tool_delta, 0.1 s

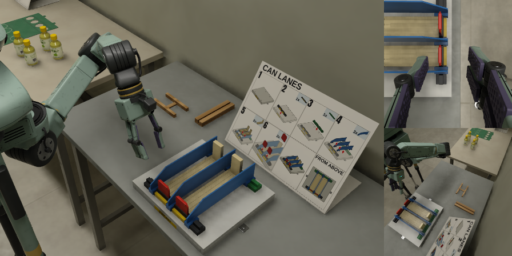R -104 737 798, 28 90 -32, -75 0 -66, 50. Base. Camera 966, 0 64 77, 100 -1 0

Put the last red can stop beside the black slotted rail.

done
